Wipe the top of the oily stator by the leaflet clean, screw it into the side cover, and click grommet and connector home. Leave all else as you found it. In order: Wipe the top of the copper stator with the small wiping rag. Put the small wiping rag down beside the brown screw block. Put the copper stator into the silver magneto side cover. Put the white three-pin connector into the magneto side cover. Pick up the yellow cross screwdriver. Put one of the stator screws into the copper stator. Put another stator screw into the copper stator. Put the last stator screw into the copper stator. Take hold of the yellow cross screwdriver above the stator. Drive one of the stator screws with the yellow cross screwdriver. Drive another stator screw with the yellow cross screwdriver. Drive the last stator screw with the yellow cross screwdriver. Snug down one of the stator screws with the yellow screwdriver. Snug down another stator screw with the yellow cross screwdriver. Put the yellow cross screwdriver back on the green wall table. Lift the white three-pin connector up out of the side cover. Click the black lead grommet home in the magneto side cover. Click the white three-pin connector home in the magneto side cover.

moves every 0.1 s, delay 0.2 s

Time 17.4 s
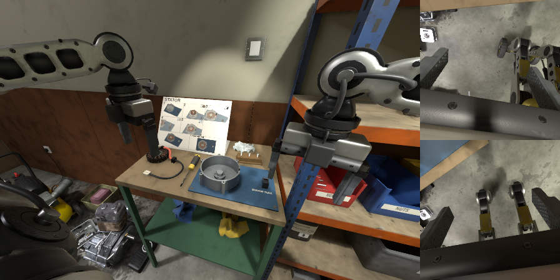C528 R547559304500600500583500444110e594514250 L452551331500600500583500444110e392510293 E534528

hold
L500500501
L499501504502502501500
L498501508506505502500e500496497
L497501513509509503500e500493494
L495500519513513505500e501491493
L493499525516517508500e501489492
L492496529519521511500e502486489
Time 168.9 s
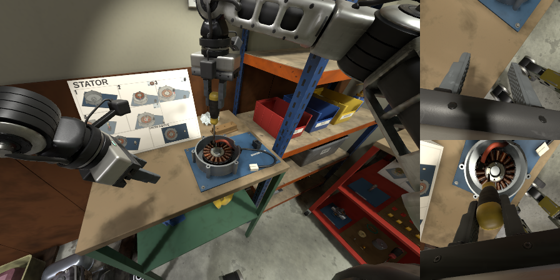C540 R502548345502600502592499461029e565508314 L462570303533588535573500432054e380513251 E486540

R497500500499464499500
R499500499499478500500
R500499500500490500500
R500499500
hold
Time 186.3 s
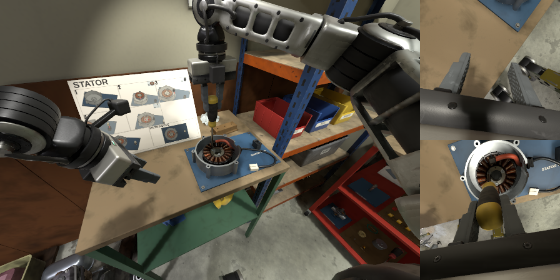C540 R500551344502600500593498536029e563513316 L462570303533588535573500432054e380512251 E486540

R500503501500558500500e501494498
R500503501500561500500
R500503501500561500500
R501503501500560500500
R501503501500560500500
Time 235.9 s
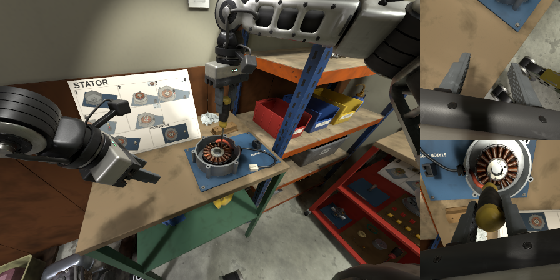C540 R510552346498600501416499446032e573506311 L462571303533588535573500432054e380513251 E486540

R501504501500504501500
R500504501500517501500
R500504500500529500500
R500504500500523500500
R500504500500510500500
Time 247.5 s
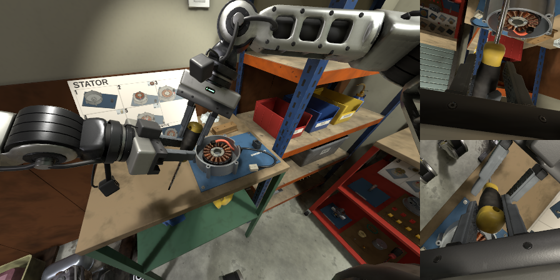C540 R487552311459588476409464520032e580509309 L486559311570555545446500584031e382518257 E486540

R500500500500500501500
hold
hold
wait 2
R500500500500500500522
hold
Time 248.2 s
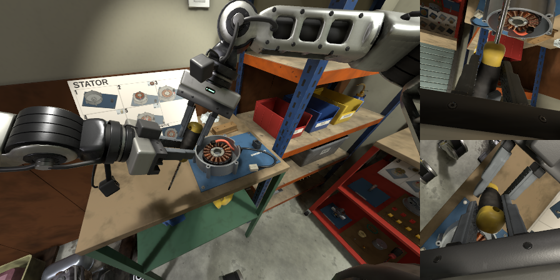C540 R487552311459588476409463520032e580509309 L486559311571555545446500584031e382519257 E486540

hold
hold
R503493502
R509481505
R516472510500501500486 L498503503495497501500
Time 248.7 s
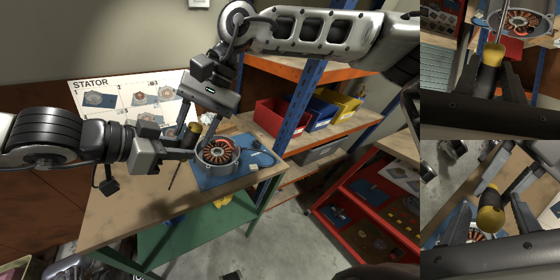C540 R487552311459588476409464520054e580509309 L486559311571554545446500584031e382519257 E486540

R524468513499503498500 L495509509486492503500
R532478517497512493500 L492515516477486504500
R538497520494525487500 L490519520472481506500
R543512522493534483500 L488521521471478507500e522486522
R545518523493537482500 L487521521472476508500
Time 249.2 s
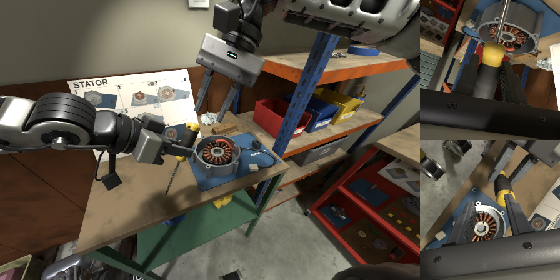C540 R499539317462590479410470533040e585506306 L483564315562568540434517573031e385516260 E486540

R545519523495538482500 L487520522473474509500
R545520523496538483500e514497488 L487519522475473510500
R545520522498538484500 L487520521477472512500
R545519522500539485500 L487520520479471513500
R545518522501538486500 L488519519482470515500
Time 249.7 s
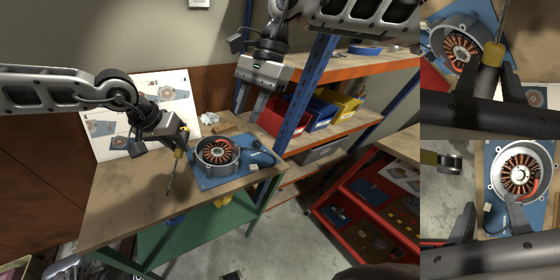C540 R523549329481597488449500586040e594505299 L477575327534592522407529522031e398511273 E486540

R543518522503537488500 L488519517484469516500
R536515518503531490500 L490524515487474514500
R525510512503522493500 L492533514492483509500
R513505507502512496500 L494539510497491505500
R505502502501505498500 L496540505
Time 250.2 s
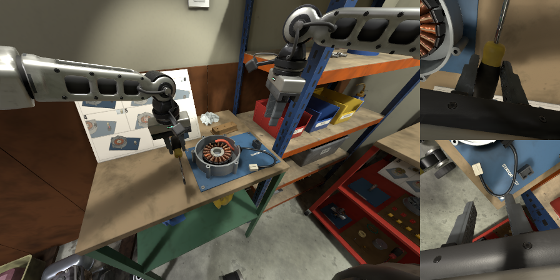C540 R545558340498600498510502599040e600507295 L471586336503600501406503467031e419511285 E486540

R501500500 L499533502
L500524500
L501513500
L500505500
L500501500500500500520
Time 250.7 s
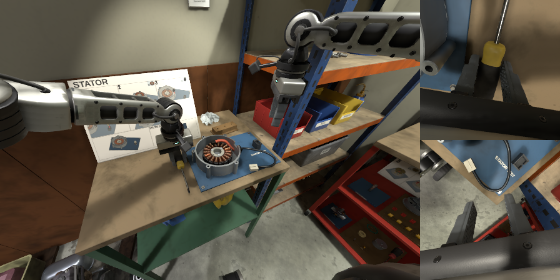C540 R547559341501600500518500598040e601507294 L470604338500600500407500463031e424522289 E486540

hold
hold
hold
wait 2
L500484501e500488498
L501468499500500500486
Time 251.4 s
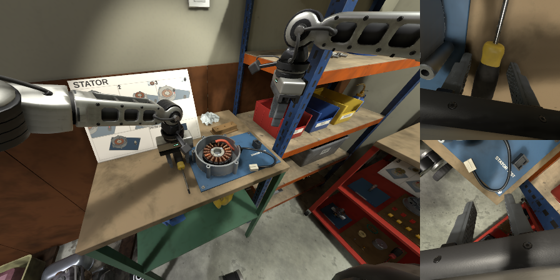C540 R547559341501600500518500598040e601507294 L469604338500600500407500462050e424522289 E486540

L503456493
L506456483
L511464470
L514475458
L517483452
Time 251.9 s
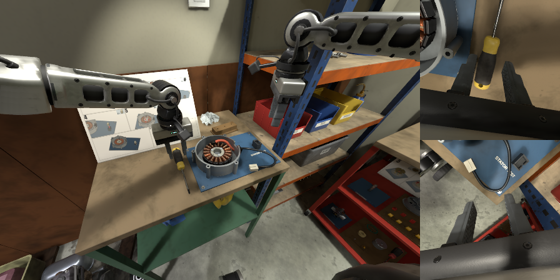C540 R547559341501600500518500598040e601507294 L471588335500600501407500462036e422512286 E486540

L517486450
L517487450
L516488453e501479489
L514491463
L510494474
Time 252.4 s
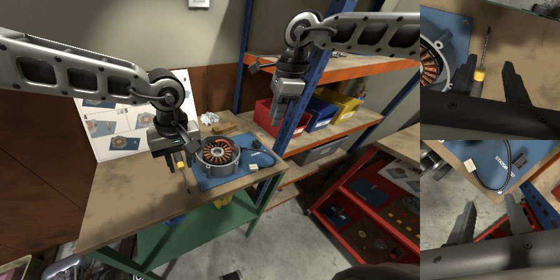C540 R547559341501600499518500598040e601507294 L479578310500600501407500462036e418499279 E486540

L505497487
hold
hold
hold
B500500496
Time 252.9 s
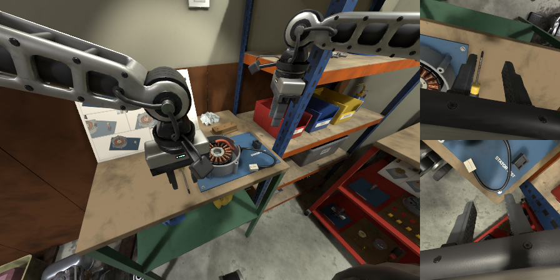C540 R547559341501600500518500598040e601507294 L483575298500600501407500462036e419494277 E486540

B500500483
B500500465
B500500449
R502500500 L501500500 B500500439
B500500435
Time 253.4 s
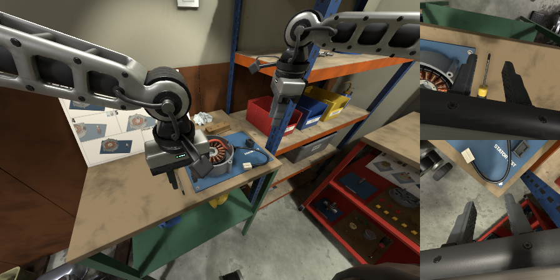C540 R547559341501600500518500598040e600507296 L483575298500600500407500462036e418494275 E486540

R501500499 B500500439
B500500448
R499500500 B500500463
B500500481
R498500501
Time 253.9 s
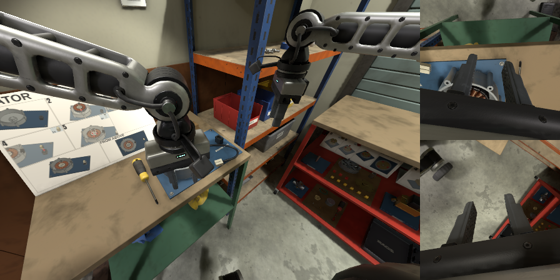C540 R547559341500600500518500598040e600507295 L483575298500600500407500462036e418494276 E486540

hold
R499500500
hold
hold
L501500504500513500500
L502501508500528500500
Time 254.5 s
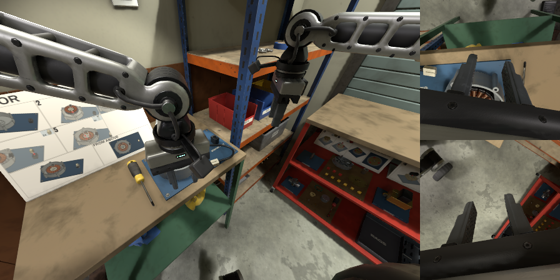C540 R547559341501600500518500598040e601507294 L483575298500600500407500462036e419494277 E486540

L502502512500540500500
L503502513500547500500
L503501514500551500500
L504502514500552500500
L504502515500552500500e504513507
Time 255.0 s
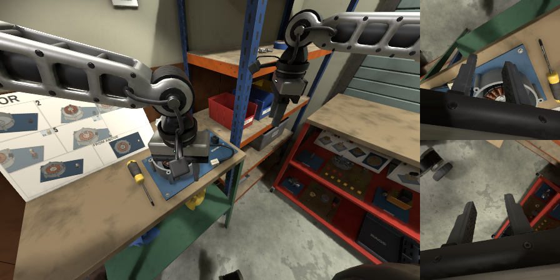C540 R547559341501600500518500598040e601507294 L484576303500600500401500515036e419500280 E486540

L504502515500552500500
L503501514501553500500
L503502514501553500500
L503502514500552500500
L504502515500552500500
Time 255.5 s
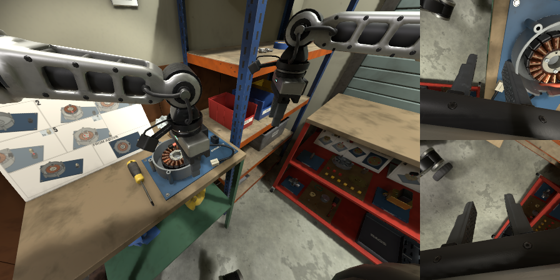C540 R547559341501600500518500598040e601507294 L486576310500600500455500589036e420508284 E486540

L504502515500552500500
L504502514500552500500e508508505
L504502514500552500500
L504502513501553500500
L504503513501553500500
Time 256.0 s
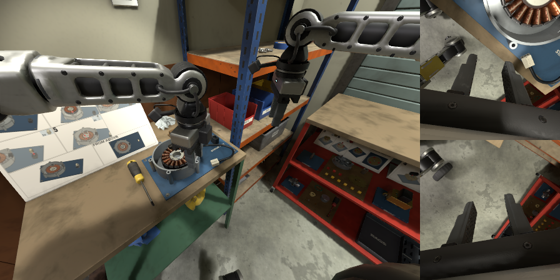C540 R547559341501600500518500598040e601507294 L488577318500600500547500588036e424515287 E486540

L504503513500552500500
L505503513500552500500
L506504512500552500500
L506504512500552500500
L508506514501548500500
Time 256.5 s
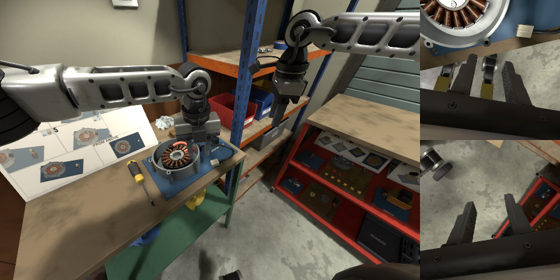C540 R547559341501600500518500598040e601507294 L491579325500600500599500513036e428520290 E486540

L516512522501531500500
L523519530500512500500
L524520528
L519517519
L511510510
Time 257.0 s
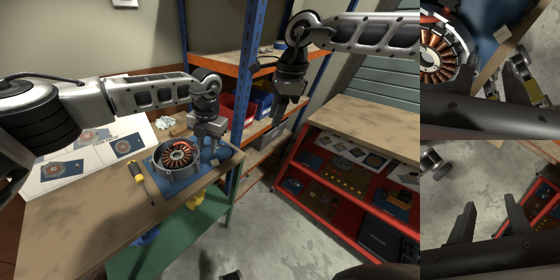C540 R547559341501600500518500598040e601507294 L497584336500600500586500449036e440527292 E486540

hold
hold
hold
hold
L500500500500488500500
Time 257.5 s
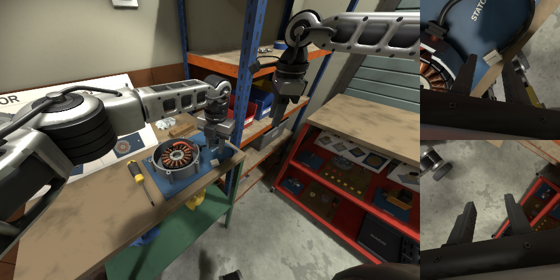C540 R547559341501600500518500598040e601507294 L503589341500600500586500450036e450530292 E486540

L499500499500474500500
L499501499500460500500
L499501499500450500500
L500501498500446500500
L499501498500445500500
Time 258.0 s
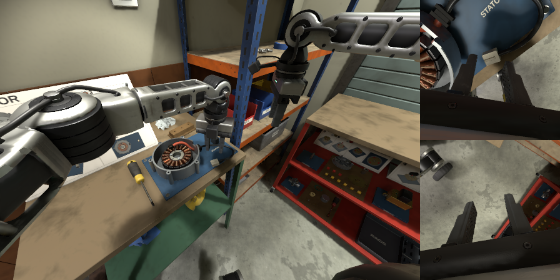C540 R547559341501600500518500598040e601507294 L502589340500600500598500481036e449530292 E486540

L499502498500445499500
L499502499500445499500e497495500
L499501499500445500500
L500501498499445500500
L500502498499445499500
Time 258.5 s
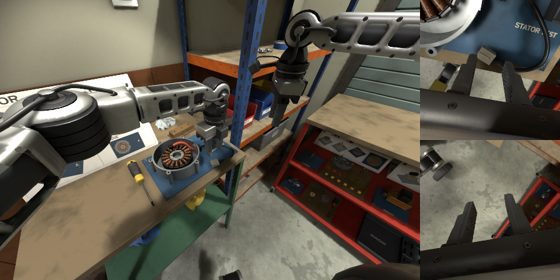C540 R547559341501600500518500598040e601507294 L502590340501600500569499573036e448529292 E486540

L499502499500444499500
L498501498500444500500
L499501498499445500500
L500501498499445499500
L500501499499445499500
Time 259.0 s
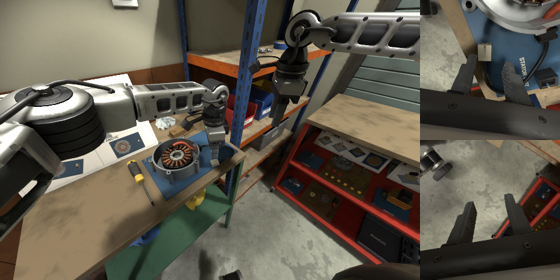C540 R547559341501600500518500598040e601507294 L502591339501600500474500597036e447527292 E486540

L499501499499445500500
L499502499499445500500
L499502498499445499500
L499501498499445499500
L499501498499445500500
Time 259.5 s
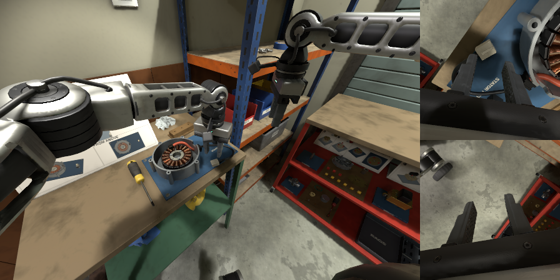C540 R547559341501600500518500598040e601507294 L501592338502600500405501530036e446526292 E486540

L499501499499444500500
L499502499499444499500
L499502499499445499500e500492499
L499502499498445499500
L500501498498445499500
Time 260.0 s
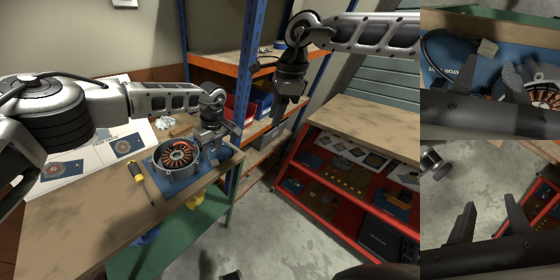C540 R547559341501600500518500598040e601507294 L501592337503600501424503435036e444524292 E486540

L500502498498445499500
L499503499499448500500
L500509499499462500500
L500517499499478500500
L500522499499490500500
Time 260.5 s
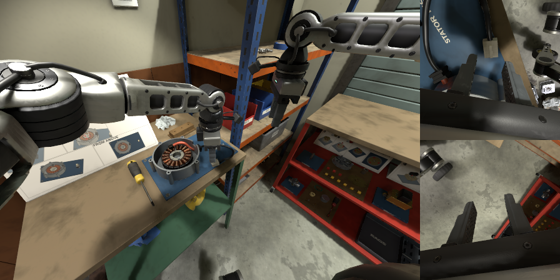C540 R547559341501600500518500598040e601507294 L500593337503600501513501401036e445521291 E486540

L500522500
L500514500
L500505500501500500464
hold
L500500500
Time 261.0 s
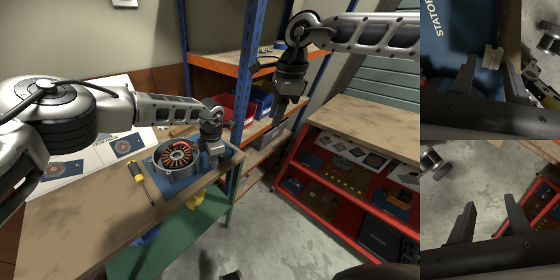C540 R547559341501600500518500598040e601507294 L500603336503600501533500406036e446525292 E486540

hold
hold
hold
L500484499
L499470497500502499500
L498470495501512498500
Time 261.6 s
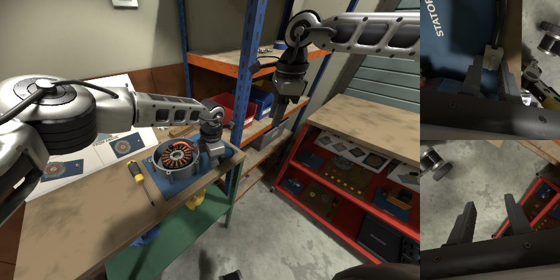C540 R547559341501600500518500598040e601507294 L500603336503600501533500406021e446525292 E486540

L498481494503523498500
L499490496505532498500
L501495497507537497500
L501498498508540497500
L500498498508540498500
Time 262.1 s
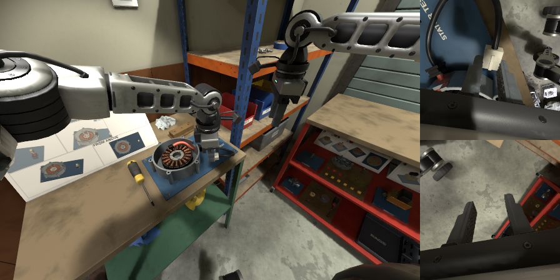C540 R547559341501600500518500598040e601507294 L500591334507600505497505400021e440518291 E486540

L500498498509540499500
L501497498510540499500
L500497498511540500500
L500498498512540500500
L500498498513539501500
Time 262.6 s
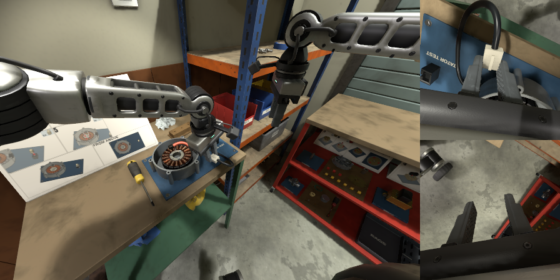C540 R547559341501600500518500598040e601507294 L500590333517598513432521430021e432519290 E486540

L500498498513539502500
L500498497514539503500
L500498497514538503500
L500498497515538504500e489498496
L500498497516538504500
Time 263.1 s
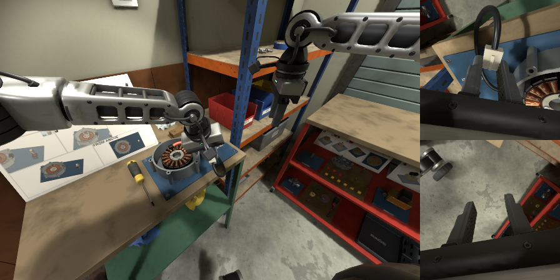C540 R547559341501600500518500598040e601507294 L500589332526594521404527499021e424520288 E486540

L500498497517537505500
L499498497518537506500
L499499497518537507500
L500499497518536507500
L500499496519535507500
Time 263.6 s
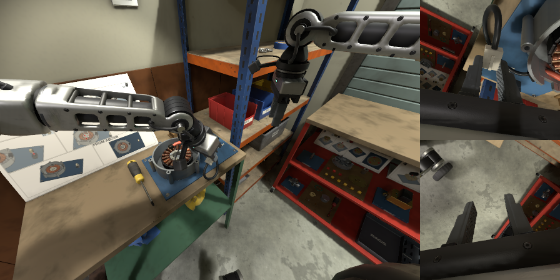C540 R547559341501600500518500598040e601507294 L500587330535589529426507567021e418520286 E486540

L499498496521535508500e491495495
L499498496521535509500e492492495
L500498497521534509500
L500498498522533510500
L499497498524533511500
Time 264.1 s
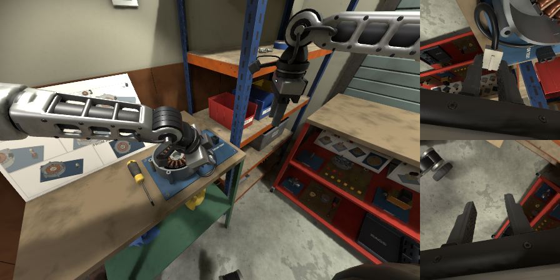C540 R547559341501600500518500598040e601507294 L500587328543583535482470594021e413519284 E486540

L498497498524532511500e495491495
R498500501500500500503 L498498498524531512500
R489502502 L499498497525530512500
R478505505 L499498496525530512500
R465509508500501500500 L498498497526529513500e497491496
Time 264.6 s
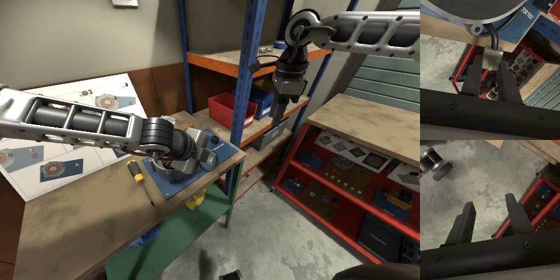C540 R546559341501600500518500598043e601507294 L500586326550576542542436565021e410515282 E486540

R455511510 L499497497526529514500
R451512510500501500500 L500498496527528514500
R451512510 L499498496527527514500e492505497
R451512511501501501500 L499498496527526515500e487515497
R451512511501502501500 L499497496528525515500e485523496
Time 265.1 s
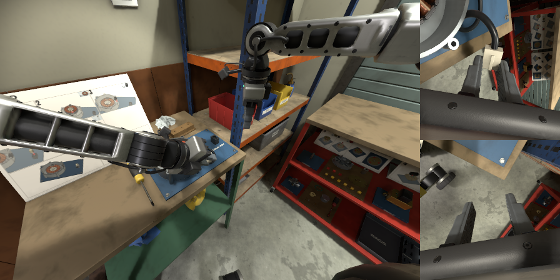C540 R525564346501600499519501598043e586504304 L499585324557567548576435499021e408512280 E486540

R452512510 L500498496529525515500e483527495
R452511510 L499498497529524516500e484527494
R453510510 L499498497526520514500e487522494
R456510510500501501500 L499498497522517512500e490519494
R468508507 L500498498517513509500
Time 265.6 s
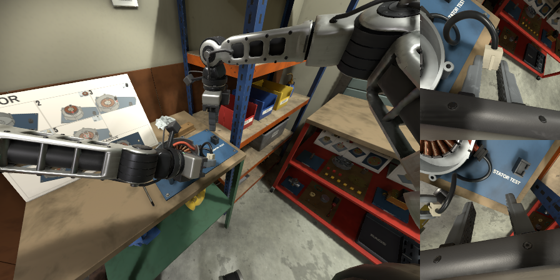C540 R499570351501600500521500598043e563506313 L499584323563557553575475439021e400524278 E486540

R481505504501501500500 L500498499512508507500e495510497
R492502502 L501499499506504504500
hold
L500501500
L500501500500500500500
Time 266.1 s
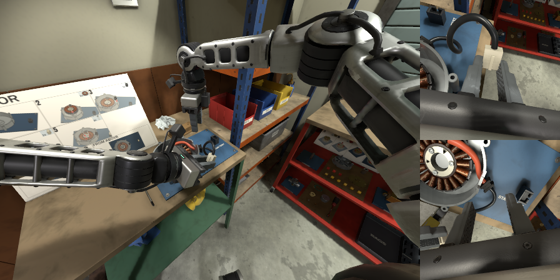C540 R487573354500600500522500597043e547510316 L499583322565553555565500424021e397530276 E486540

hold
R500500500500497501500
R501505501498485503500
R503511501497471506500
R504515502497461509500
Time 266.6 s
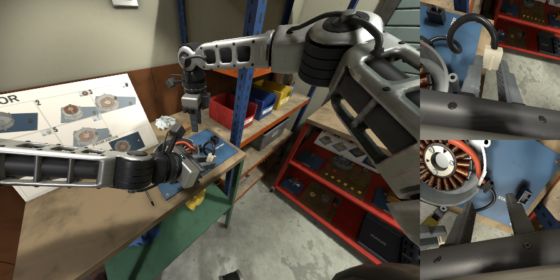C540 R487573354499600500518500598043e548510316 L499583322565553555565500424021e397530276 E486540

R505515502498458510500
R505513502499461509500
R503511502500469508500
R502506501500482505500
R501502501
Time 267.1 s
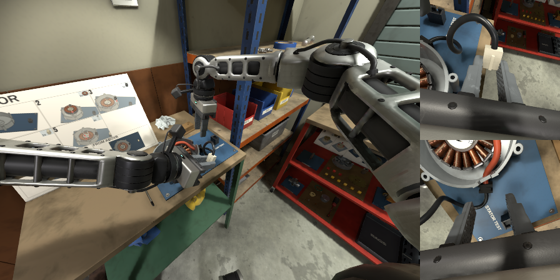C540 R489580355487599491452502588043e554518318 L499583322565553555565500424021e397530276 E486540

hold
hold
R499510495503507493500
R498519491506513487500
R497524491505511489500
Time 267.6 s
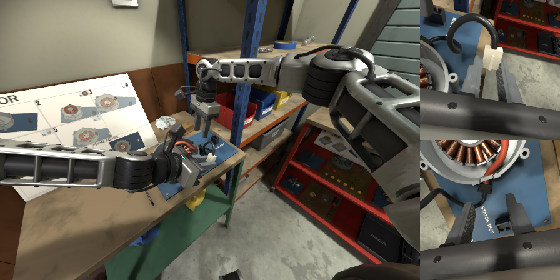C540 R490582355486598490445500583043e556521318 L499583322565553555565500424021e397530276 E486540

R498524495502506495500
R500525498
R500522499
R499513499
R500505500500500500460
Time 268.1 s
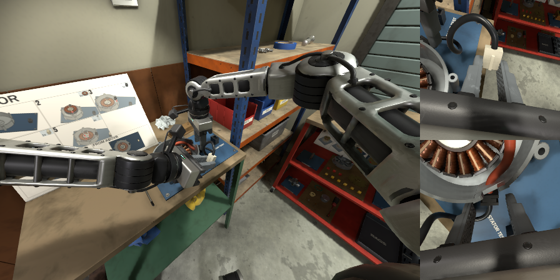C540 R489595352498600497456502590043e551522319 L499583322565553555565500424021e397530276 E486540

R500500500501500500460
R500500500501500500460
R500499500500500500500
R500498501500499500500
R500491500500495500500
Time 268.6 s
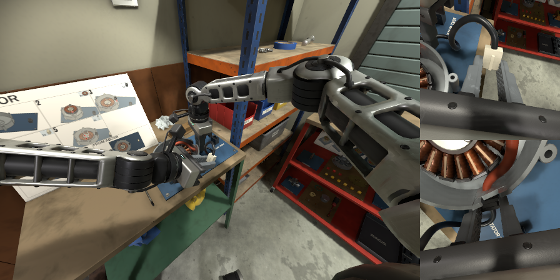C540 R489597352498600497456501590025e551524319 L499583322565553555565500424021e397530276 E486540

R500482500501491499500
R500477500502489499500
R499476500502488499500e500484497
R497478500501489499500
R494482499501491499500
